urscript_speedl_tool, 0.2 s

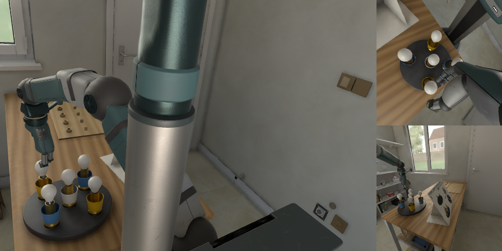R -417 571 809, -40 80 45, 53 60 -60, 52, tips 15 14 124, 21 80 126, 4 82 125. Base. Camera 796, 6 44 89, 99 -14 0

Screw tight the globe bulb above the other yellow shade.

speedl(in_tool([0.001, 0.063, 0.085, 0.00, 0.00, 0.00]), a=5)
rq_move(118)
set_thumb([-0.004, -0.036, 0.000])
set_index([0.000, 0.024, 0.000])
set_middle([0.000, 0.010, 0.000])
set_base([0.000, 0.000, 0.00])
